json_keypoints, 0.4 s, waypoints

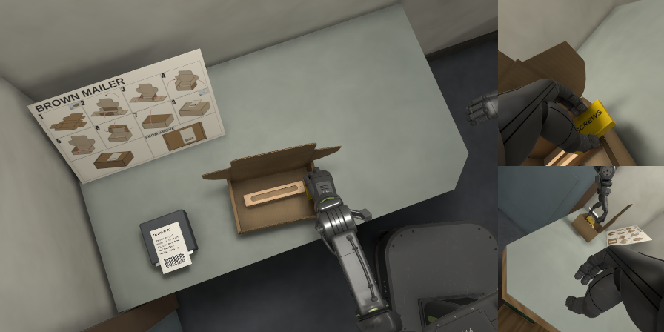R 455 103 874, -4 20 -98, -27 94 20, 27, tips 13 20 104, 17 59 105, 4 59 105, -10 59 102, -23 61 92. L 313 533 868, 4 0 -100, -100 -9 -3, 37, tips 13 -13 105, 18 -62 106, 4 -64 106, -11 -56 102, -23 -58 92. Base. Camera 154 739 2092, 18 -2 -98, -9 -100 1
{"right": {"points": [459.3, 80.0, 991.2, 460.7, 81.5, 869.0, 448.4, 125.4, 878.2], "thumb": [12.6, 19.8, 103.9], "index": [17.4, 59.0, 105.3], "middle": [3.7, 58.9, 105.1], "ring": [-10.3, 59.5, 102.0], "little": [-23.4, 60.7, 92.0]}, "left": {"points": [308.4, 533.0, 987.9, 284.2, 530.4, 867.0, 340.9, 535.5, 869.0], "thumb": [12.8, -13.2, 104.9], "index": [17.8, -62.0, 105.6], "middle": [3.5, -63.6, 105.7], "ring": [-10.7, -56.2, 102.2], "little": [-23.3, -58.3, 91.6]}, "base": [0.0, 0.0, 0.000]}

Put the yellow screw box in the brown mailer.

{"right": {"points": [459.1, 80.0, 991.3, 460.7, 81.4, 869.1, 448.3, 125.3, 878.3], "thumb": [12.7, 19.6, 103.9], "index": [17.4, 58.7, 104.6], "little": [-22.6, 61.3, 92.0]}, "left": {"points": [313.3, 648.3, 986.8, 296.5, 646.5, 866.2, 338.0, 651.7, 867.6], "thumb": [12.8, -16.2, 104.8], "index": [17.7, -60.6, 105.5], "middle": [3.6, -60.4, 104.9], "ring": [-10.7, -56.2, 102.3], "little": [-23.2, -58.2, 91.6]}}
